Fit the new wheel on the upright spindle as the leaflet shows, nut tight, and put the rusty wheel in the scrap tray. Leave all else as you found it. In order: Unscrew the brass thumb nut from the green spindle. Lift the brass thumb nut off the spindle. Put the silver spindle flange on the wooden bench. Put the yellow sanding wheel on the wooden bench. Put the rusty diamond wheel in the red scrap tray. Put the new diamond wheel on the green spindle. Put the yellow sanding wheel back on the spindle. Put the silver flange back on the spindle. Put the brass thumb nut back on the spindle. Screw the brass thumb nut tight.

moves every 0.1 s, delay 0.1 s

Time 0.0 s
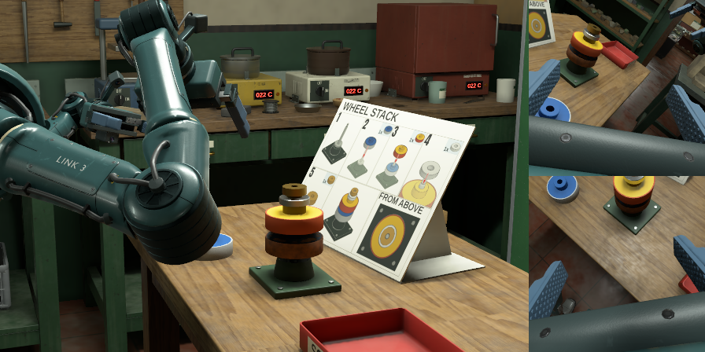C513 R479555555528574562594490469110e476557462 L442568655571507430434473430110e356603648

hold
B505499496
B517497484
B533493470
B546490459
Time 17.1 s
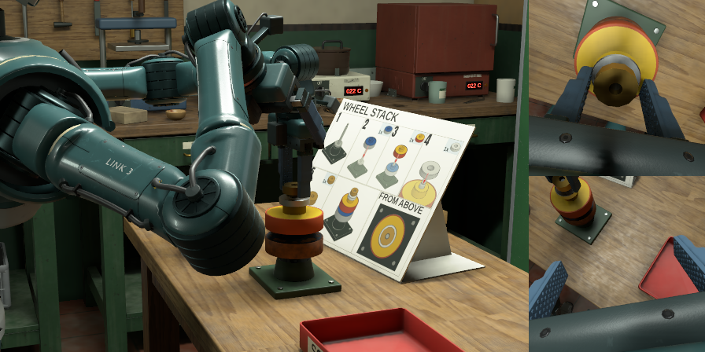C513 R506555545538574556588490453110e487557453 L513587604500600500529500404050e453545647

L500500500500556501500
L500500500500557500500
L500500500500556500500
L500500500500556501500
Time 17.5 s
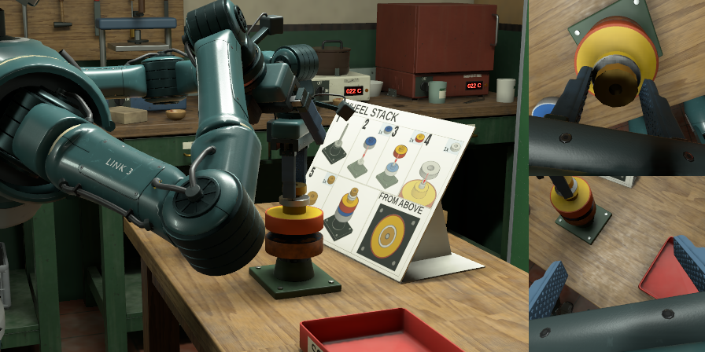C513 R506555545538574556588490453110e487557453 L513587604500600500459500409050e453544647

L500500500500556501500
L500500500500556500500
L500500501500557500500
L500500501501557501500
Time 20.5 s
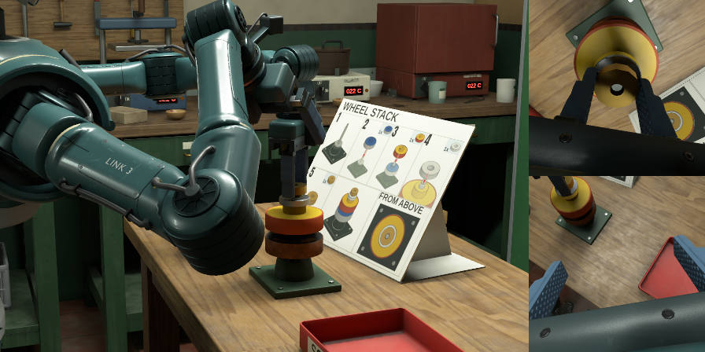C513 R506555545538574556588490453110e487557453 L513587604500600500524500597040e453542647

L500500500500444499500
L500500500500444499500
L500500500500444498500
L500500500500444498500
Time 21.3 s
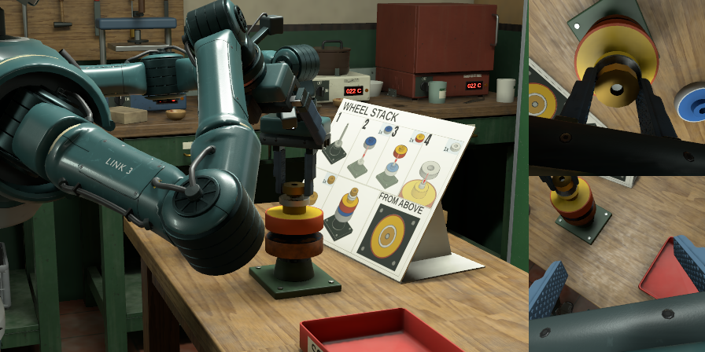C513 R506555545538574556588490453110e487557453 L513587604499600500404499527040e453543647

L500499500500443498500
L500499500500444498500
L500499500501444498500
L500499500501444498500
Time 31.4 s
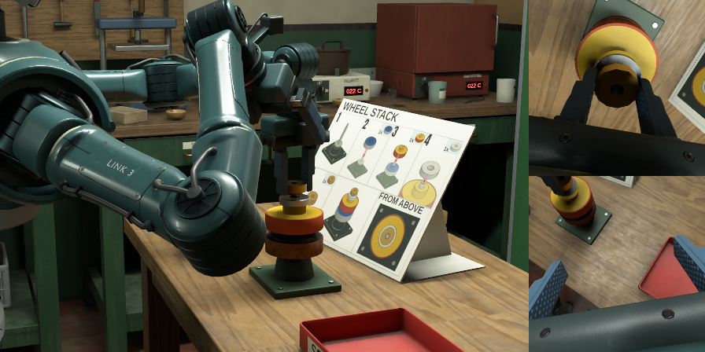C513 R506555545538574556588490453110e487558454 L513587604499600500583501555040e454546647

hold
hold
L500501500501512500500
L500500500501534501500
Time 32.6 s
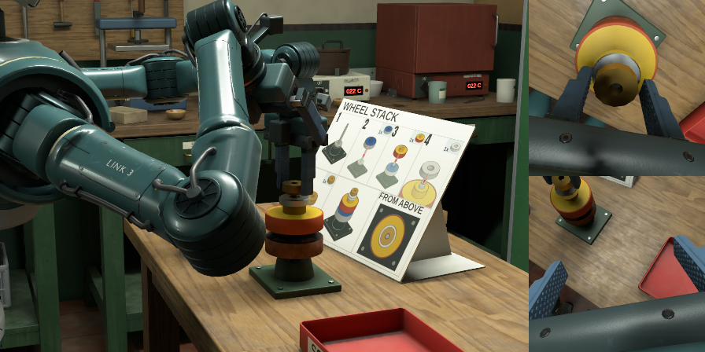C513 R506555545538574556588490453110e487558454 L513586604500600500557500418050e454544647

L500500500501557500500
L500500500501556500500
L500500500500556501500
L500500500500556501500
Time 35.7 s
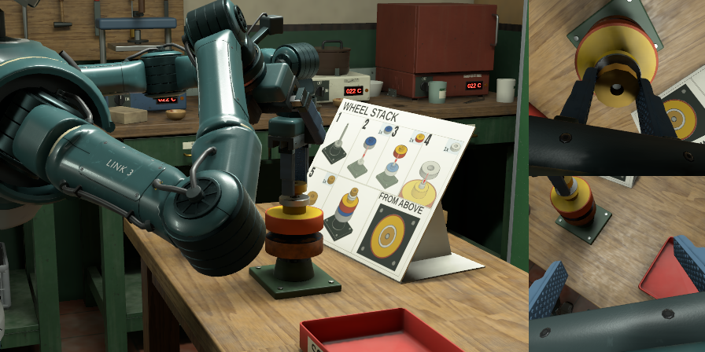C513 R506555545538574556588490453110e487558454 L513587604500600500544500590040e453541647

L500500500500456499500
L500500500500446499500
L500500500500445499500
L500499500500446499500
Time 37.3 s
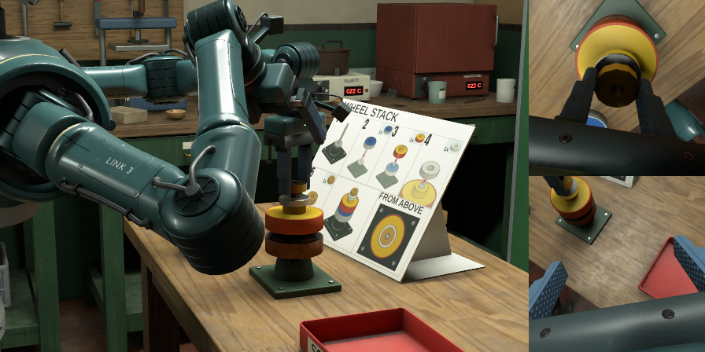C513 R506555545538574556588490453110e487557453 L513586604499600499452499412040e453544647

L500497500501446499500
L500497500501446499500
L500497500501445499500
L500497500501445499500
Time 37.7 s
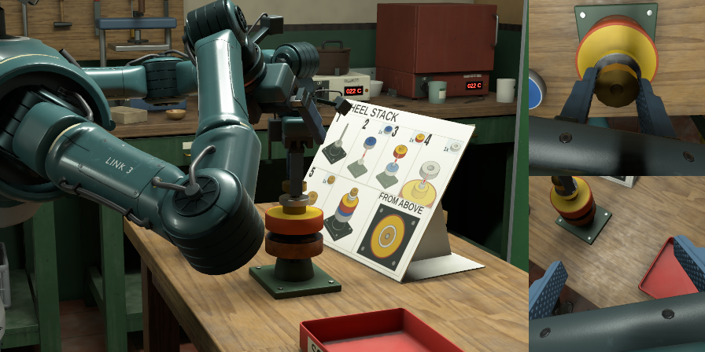C513 R506555545538574556588490453110e487557453 L513586604499600499520499402040e453544647

L500497500501446499500
L500496500501445499500
L500496500501445499500
L500496500501445499500
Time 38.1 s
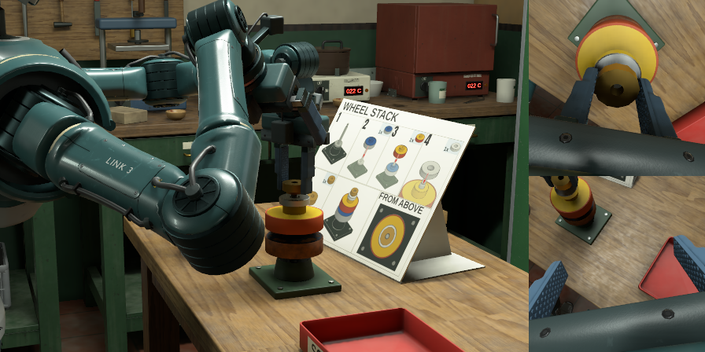C513 R506555545538574556588490453110e487557453 L513586604500600499584500446040e453545647

L500496500501445499500
L500496500501445499500
L500496500501449499500
L500496500500468499500
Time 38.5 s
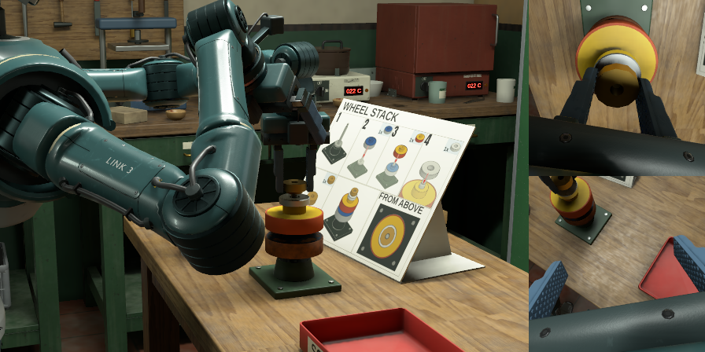C513 R506555545538574556588490453110e487557453 L513585604500600500595500530040e454545647

L500500499500488500500
L500501500
hold
hold
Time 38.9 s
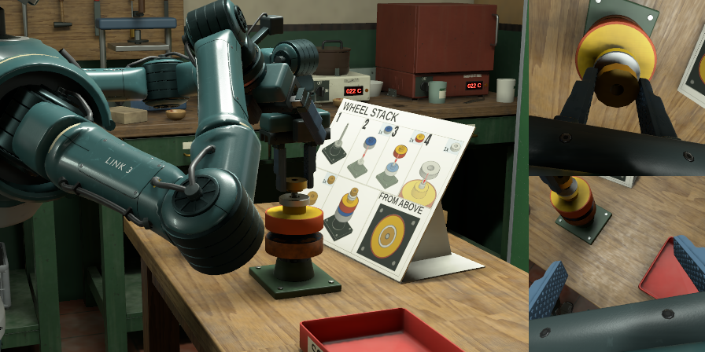C513 R506555545538574556588490453110e487557453 L513585604500600500592500540040e454545647

hold
L499498500
L499496500
L500494500
L500492501
L498482504e498484503
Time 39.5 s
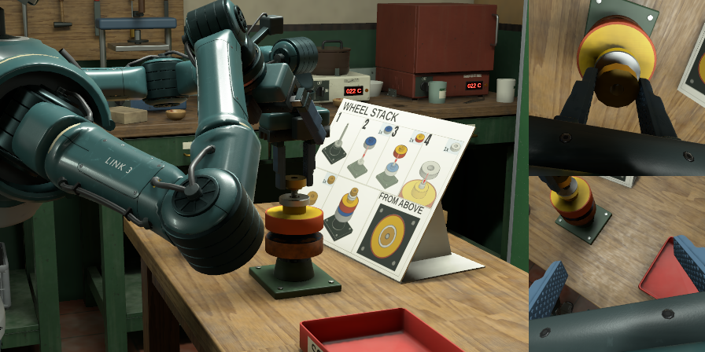C513 R506555545538574556588490453110e487557453 L513584604500600500592500540040e454544647

L495473510501500499500e493470510
L487477525504500495500e483471525
L480490540506500492500e473487539
L476499548507500492500e467497543
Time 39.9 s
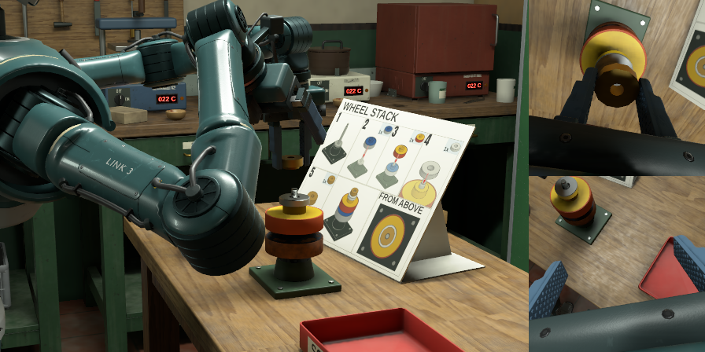C513 R506555545538574556588490453110e487557453 L510575609504600503592495540040e450535652

L476500548507500492500
L476500547507500492500
L476500547507500492500
L476500548507500491500
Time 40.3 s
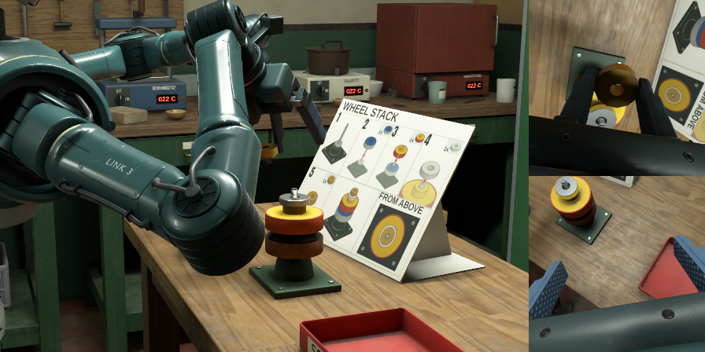C513 R506555545538574556588490453110e487557453 L498575632518597514590478538040e431535673

L476500548508500491500
L476500547508500492500
L476500547507500492500
L475500548507500492500
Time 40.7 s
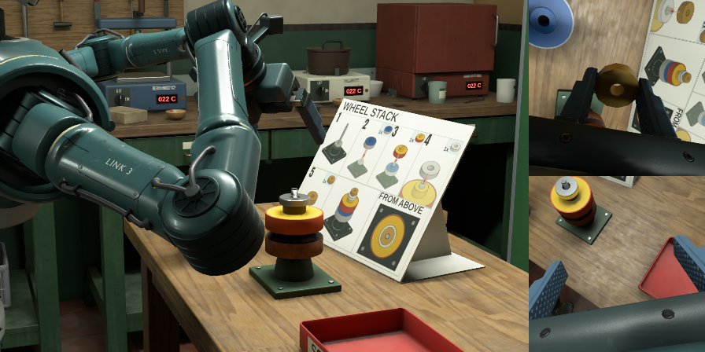C513 R506555545538574556588490453110e487557453 L489575649529593524586464535040e416537682

L475499547507500491500
L476499547507500491500
L477499546507499492500
L480500539506499493500
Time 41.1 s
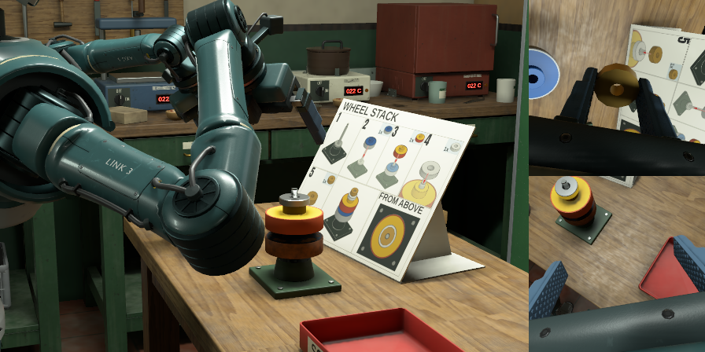C513 R506555545538574556588490453110e487557453 L477576672542584534580448530040e387541688

L484499530505500494500
L491499517
L497499506501500499500
hold
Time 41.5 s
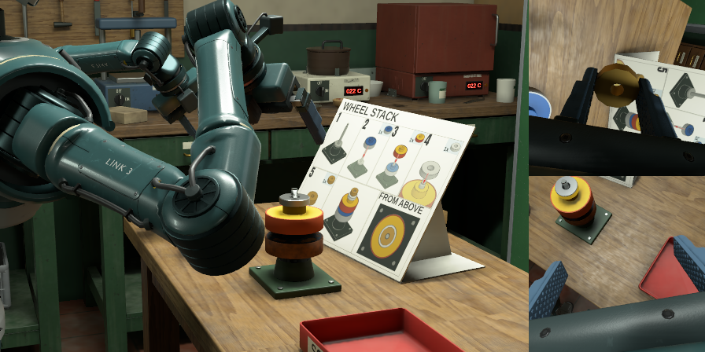C513 R506555545538574556588490453110e487557453 L471575683547579539576441527040e377543688

hold
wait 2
R500500501
R502501505501500501500
R506502512502500503500
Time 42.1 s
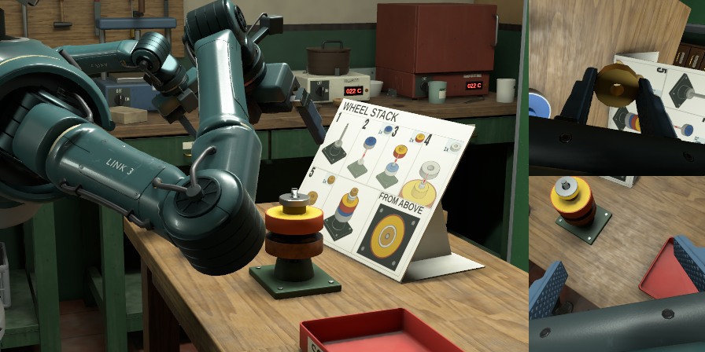C513 R506555546538574556588490453110e487557454 L472575683547579539576441527040e377543688

R509504522504500505500e513505517
R511507531504500507500e517504522
R512510540504500508500e521505530
R512514548503500507500e523506538
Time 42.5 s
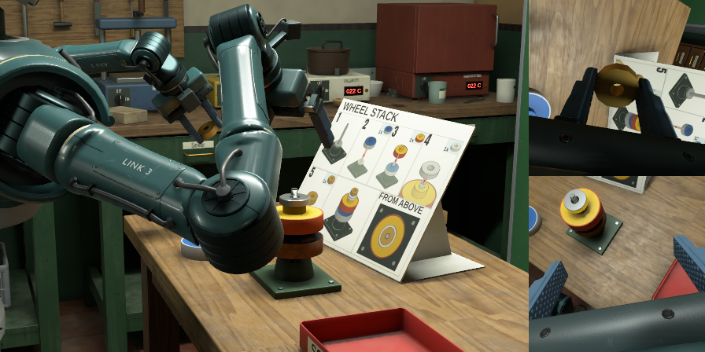C513 R510557556532574559588500453110e492559460 L472575683547579539576441527040e377542688

R509517554501500506500e524503544
R505519557499500505500e522499547
R502521557498499503500e519495548
R499522553496499501500e515493545
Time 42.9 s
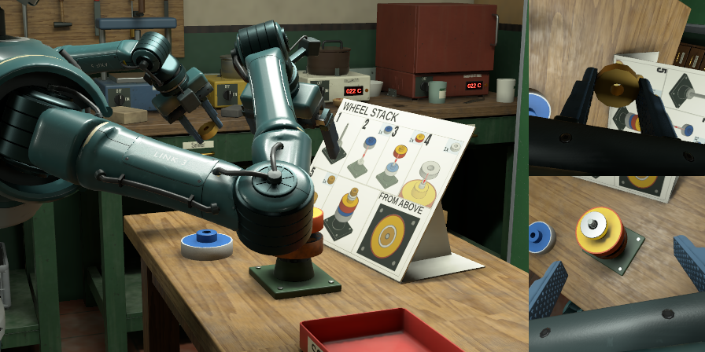C513 R513566582525576559588508453110e504560484 L472575683547579539576441527040e377542688

R497521547495500499500e512491542
R496518540496500497500e508491537
R497516530496500496500e505493529
R498510519e503492517
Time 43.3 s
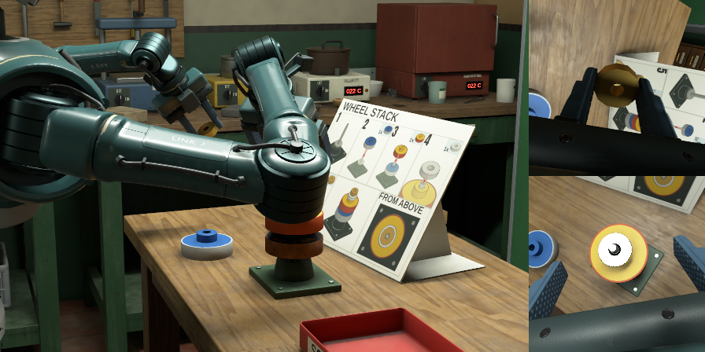C513 R512574598526580555588503453110e507557497 L472576683547579539576441527040e377543688

R499505510499499498500e501497510
Re500500504
R499501500500500500500
hold
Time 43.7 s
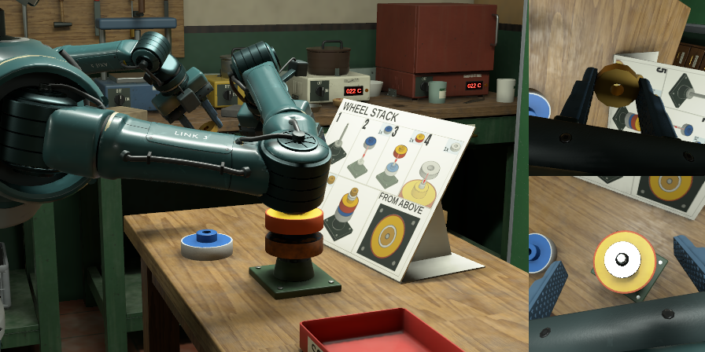C513 R512576602528580553589500454110e508555502 L472575683547579539576441527040e377543688

hold
hold
R501505501500500500466
R502510503
R503513504
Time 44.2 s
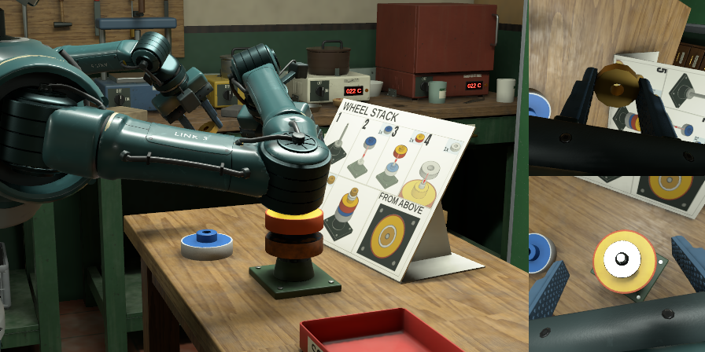C513 R512578602528580553589500453098e508556502 L472575683547579539576441527040e377543688

R503512504
R502513504
R502513503
R502513503
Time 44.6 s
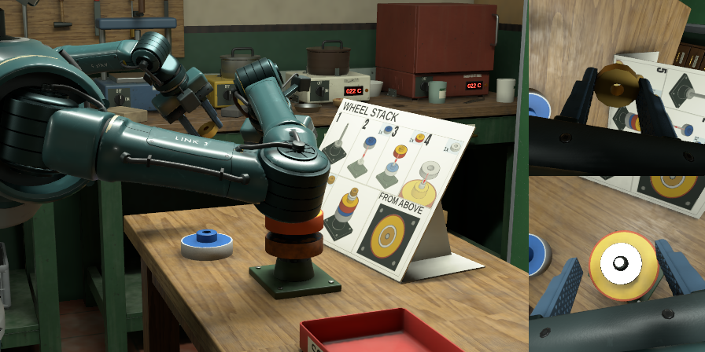C513 R513583604528580553589500453076e507559503 L472575683547579539576441527040e377543688

R501513502
R501516502
R501517502
R500512501
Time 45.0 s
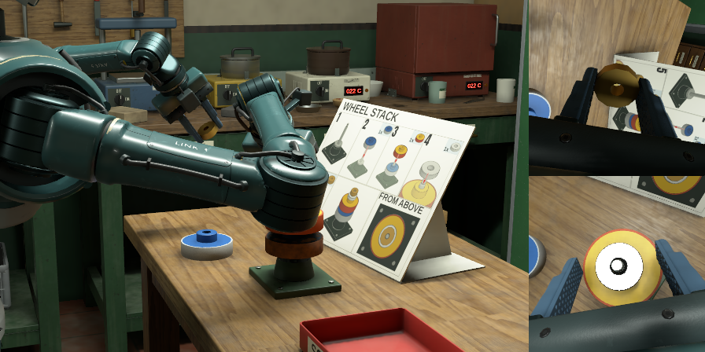C513 R513589604528580553589500454076e507562503 L472575683547579539576441527040e377543688

hold
hold
R500500500500500500460
R500500500500500500460
R500500500500500500460
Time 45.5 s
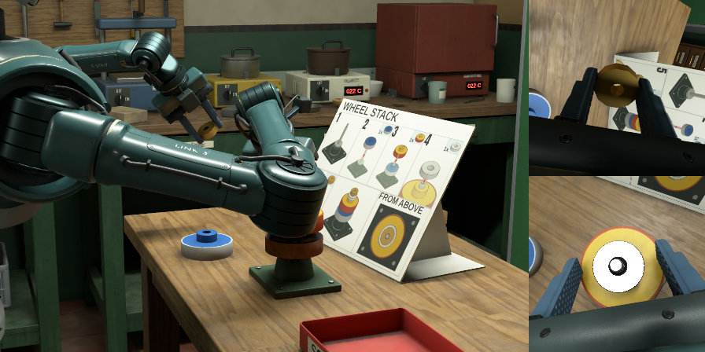C513 R513591605528580553589500454070e506563503 L472575683547579539576441527040e377543688

R500500500500500500460
R500500500500500500460
R500500500500500500490
R500500500500500500490
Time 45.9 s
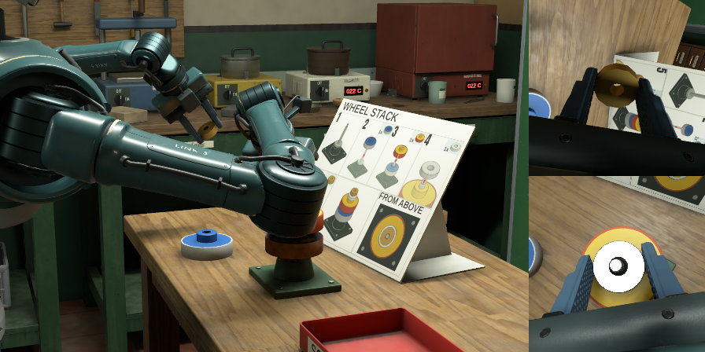C513 R513591605528580553589500454049e506563503 L472575683547579539576441527040e377543688

R500500500500500500490
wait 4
R500485500
R498472499
R489469495
R477476490500499500500
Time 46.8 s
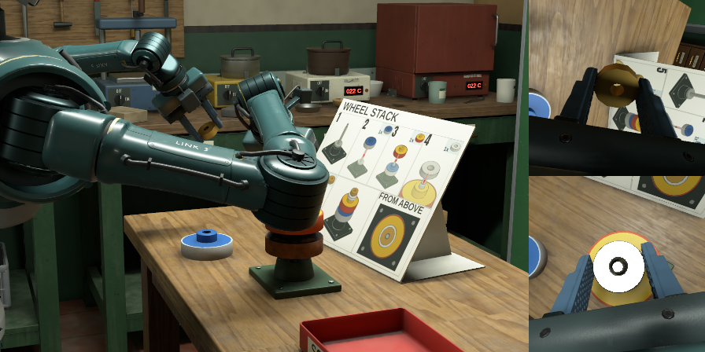C513 R513585605528580553589500454049e507560503 L472575683547579539576441527040e377543688

R464487485500498500500
R455499482500497500500e500498492
R453513481500496500500
R457524482499496500500
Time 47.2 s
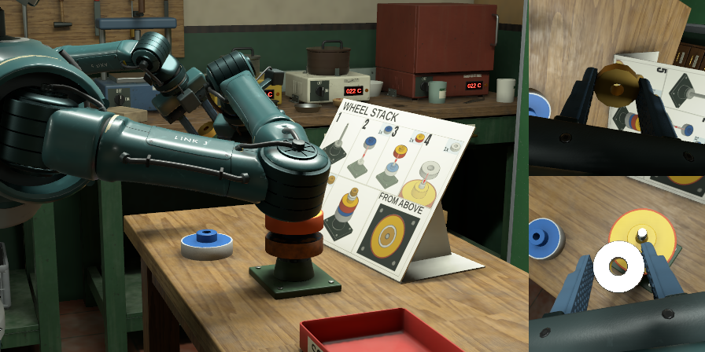C513 R497579598527579555590500456049e507559500 L472575683547579539576441527040e377543688

R470538487499497501500
R484548493500497501500
R493554498500497500500
R497555500500497500500
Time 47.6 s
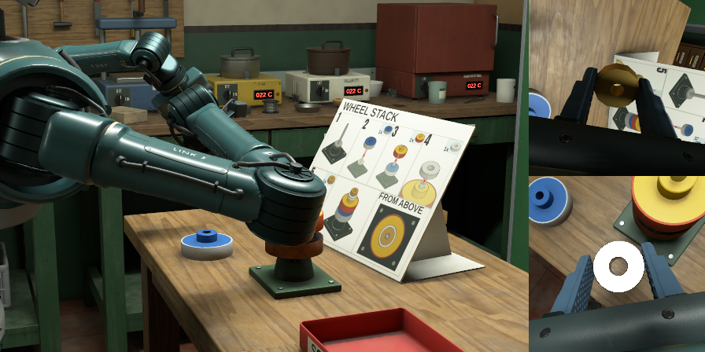C513 R486593593524580555592500460049e505566497 L472575683547579539576441527040e377543688

R500554500500497500500e488523487
R501552499500497500500e489520488
R500542499e491516492
R500531500500498500500
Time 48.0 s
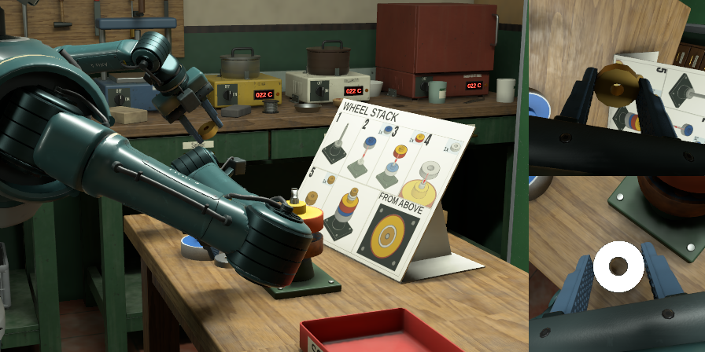C513 R485616593521580556594500465049e500577492 L472575683547579539576441527040e377543688

R500520500
R501514500
R500507500
R500503499
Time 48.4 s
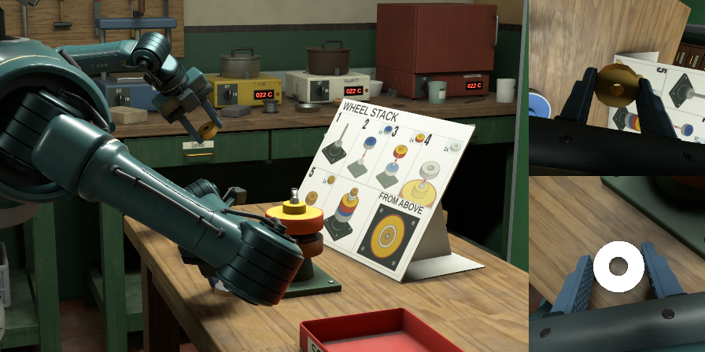C513 R485626593520580557594500466049e498581491 L472575683547579539576441527040e377543688

hold
hold
R500502499
R500501499499501500527
R500500499
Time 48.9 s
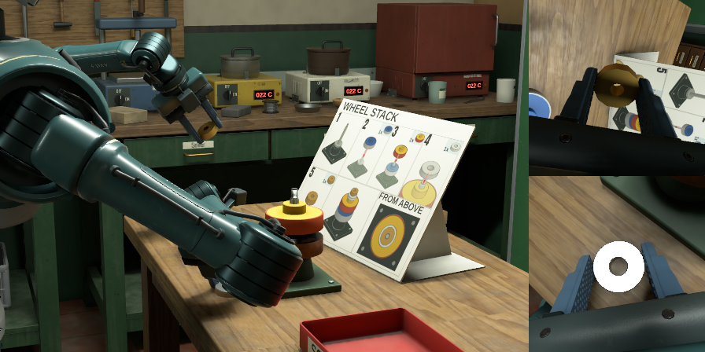C513 R485626593520580557594500466050e498581491 L472575683547579539576441527040e377543688

R500499500500500500500
hold
hold
hold
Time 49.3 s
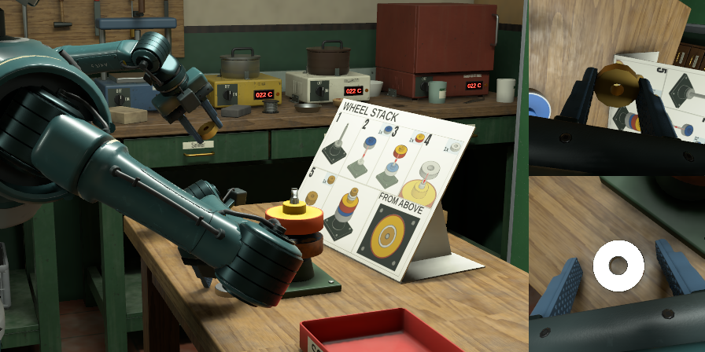C513 R485626593520580557594500466076e498581491 L472575683547579539576441527040e377543688

R500497500
R501483500500501500500
R501466499500502500500
R501453499500502500500
R502448499500503500500e513475508
